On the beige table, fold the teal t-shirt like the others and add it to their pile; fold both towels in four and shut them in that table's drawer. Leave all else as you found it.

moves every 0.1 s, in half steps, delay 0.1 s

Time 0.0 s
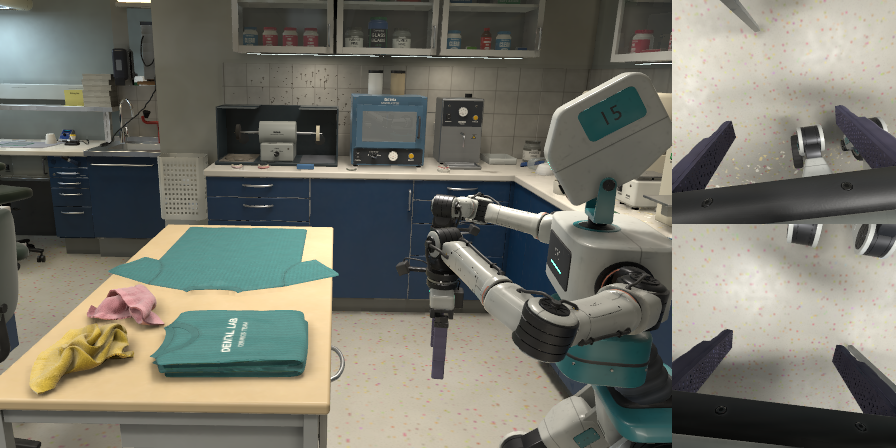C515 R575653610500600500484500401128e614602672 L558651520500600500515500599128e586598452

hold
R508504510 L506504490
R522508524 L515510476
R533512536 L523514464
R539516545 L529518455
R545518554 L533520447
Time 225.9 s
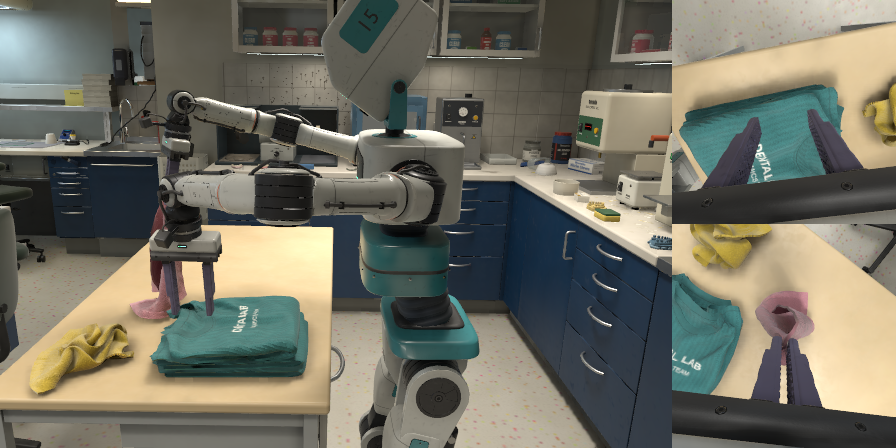C515 R390585609484598492455500590007e466540646 L428621512500599514400500503060e481545450

R524440528
R524440528498500502500
R526440528
R530438530
R532438530500500500500
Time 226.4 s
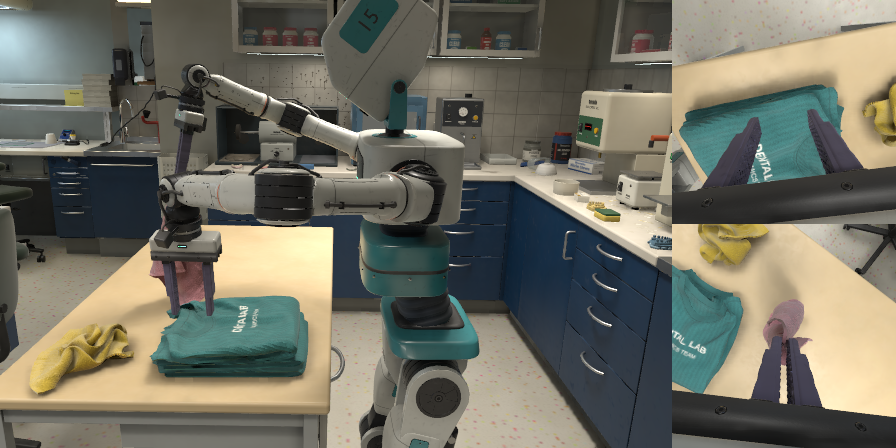C515 R397568617482598491456500590007e471533653 L428621513500599514400500503060e481545450

R532440530500500502500
R534442532
R536442532e530466520
R536442532498500502500e536456522
R538442532e540456522
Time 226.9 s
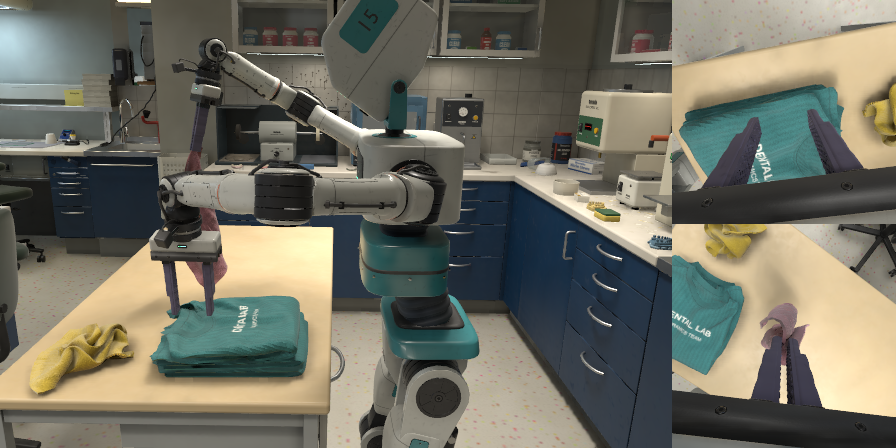C515 R407550626480597490456500590007e479523661 L428621512501599514400500503060e481545450

R540442532e540456516
R540442534500500500500e542456515
R538446532e540462510
R524468520e524478504
R508490506500500500500
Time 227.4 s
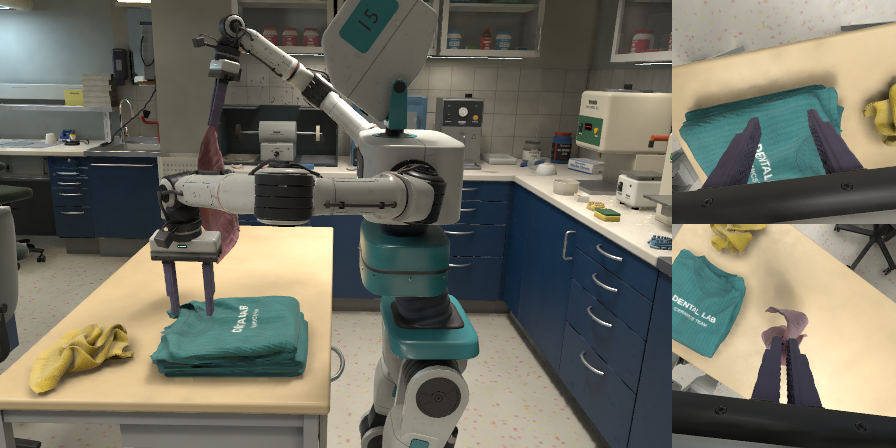C515 R417536634479597489456500590007e488513664 L429621512500599514400500503060e481545450

hold
R498500500
hold
hold
hold
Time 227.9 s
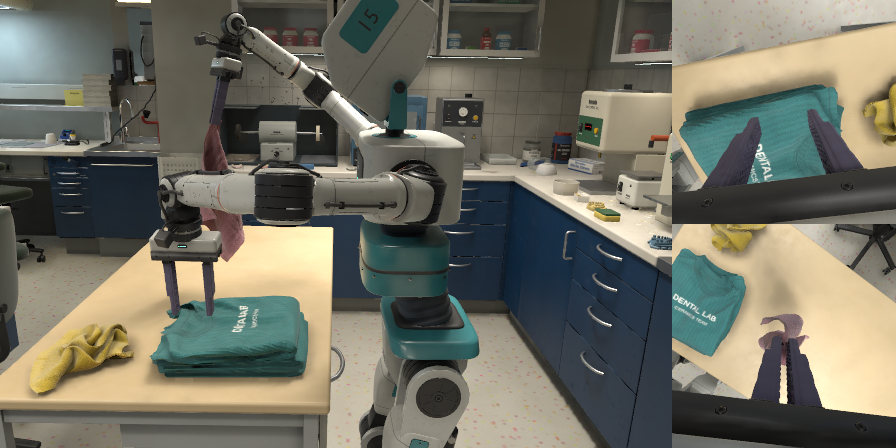C515 R417536635479597489456500590007e489512664 L429621513500599514400500503060e481545450

hold
E493492
E472469
E446441
E429422
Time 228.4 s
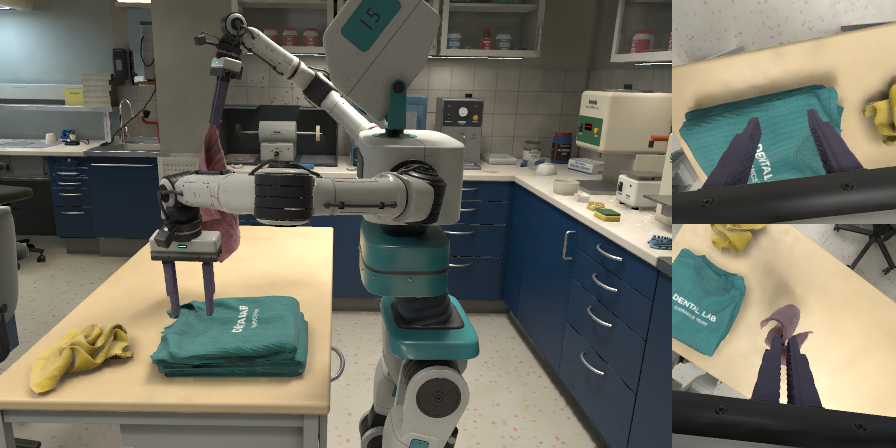C515 R417536635479597489456500590007e489512664 L428621512500599514400500503060e481545450

E431425
E453448
hold
hold
hold
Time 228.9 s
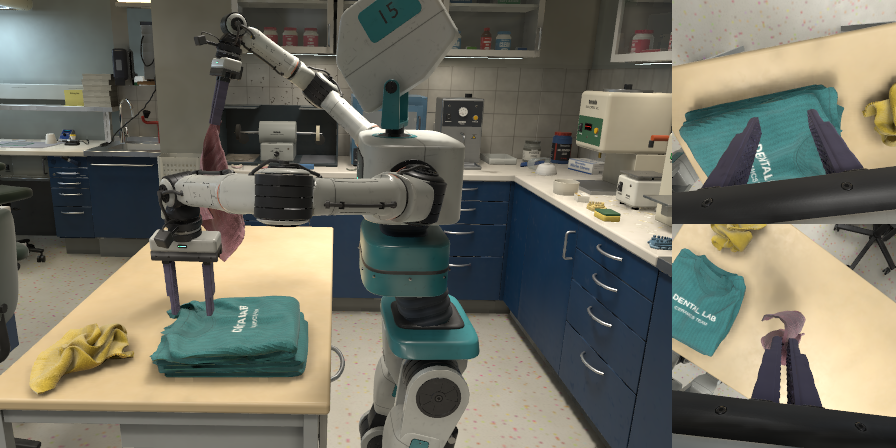C515 R417536635479597489456500590007e489512664 L428621512500599514400500503060e481545450

hold
hold
hold
hold
hold
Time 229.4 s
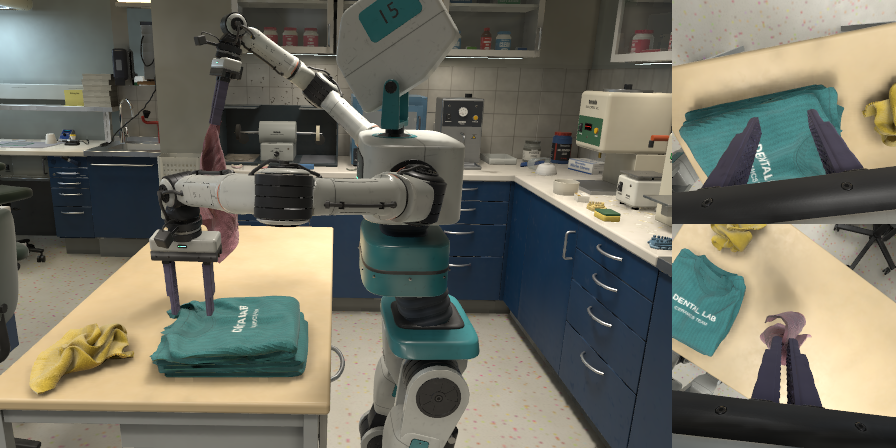C515 R417536635479597489456500590007e489512664 L428621512500599514400500503060e481545450

hold
hold
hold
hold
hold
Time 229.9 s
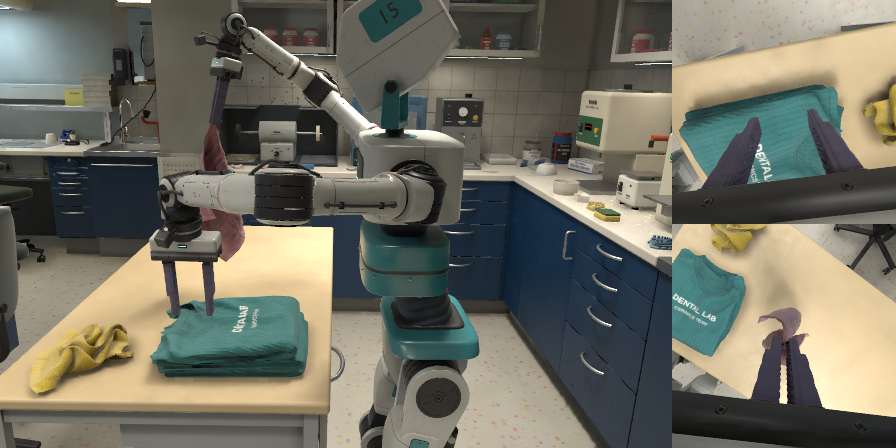C515 R417536635479597489456500590007e489512664 L428621512500599514400500503060e481545450

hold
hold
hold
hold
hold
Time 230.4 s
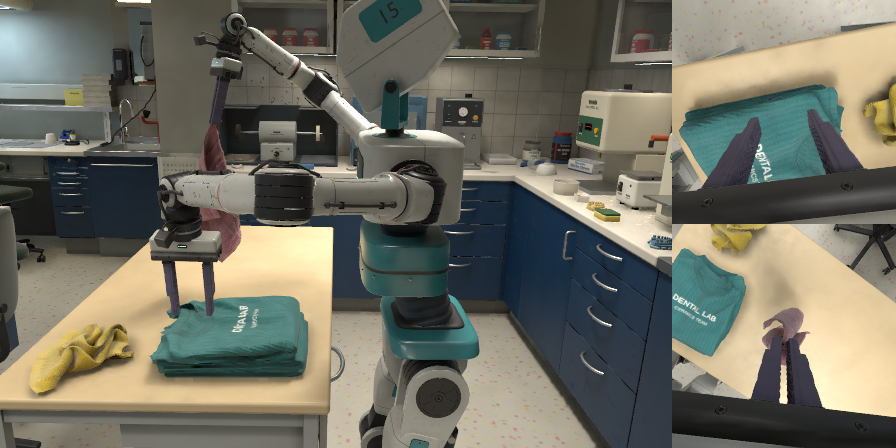C515 R417536635479597489456500590007e489512664 L428621512500599514400500503060e481545450

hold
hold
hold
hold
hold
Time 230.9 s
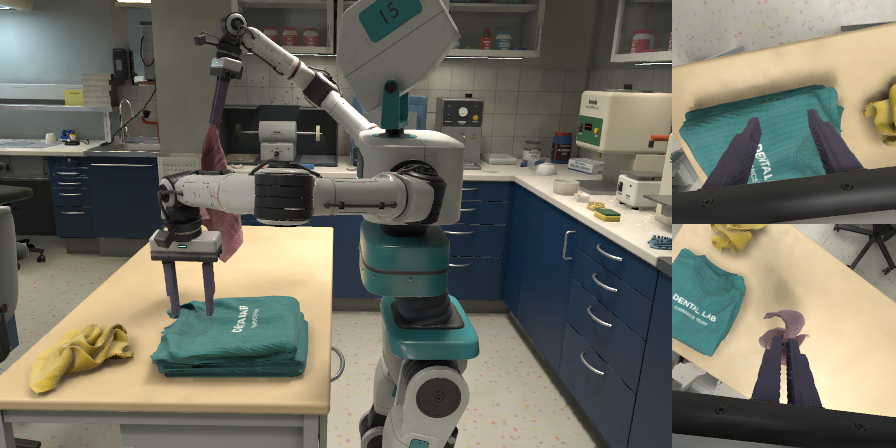C515 R417536635479597489456500590007e489512664 L428621512500599514400500503060e481545450

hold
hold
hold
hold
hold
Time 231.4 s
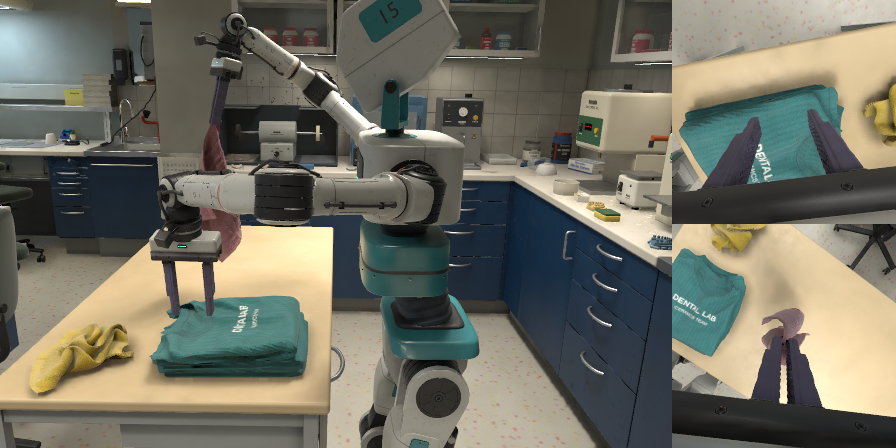C515 R417536635479597489456500590007e489512664 L428621512500599514400500503060e481545450

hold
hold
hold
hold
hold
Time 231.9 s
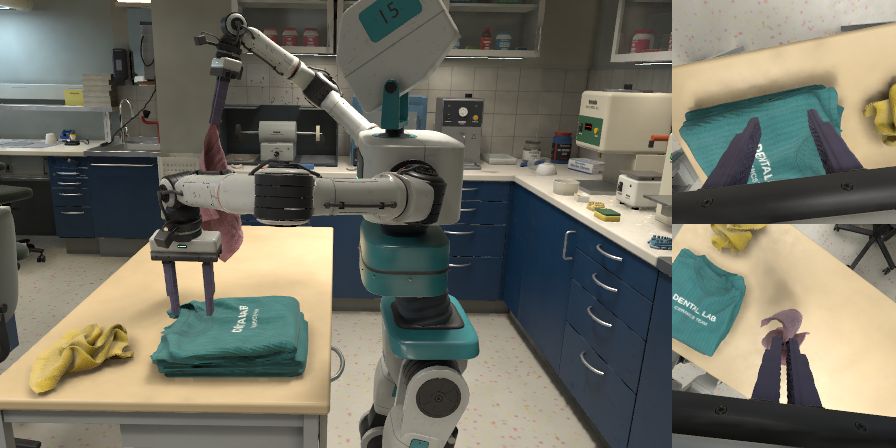C515 R417536635479597489456500590007e489512664 L428621512500599514400500503060e481545450

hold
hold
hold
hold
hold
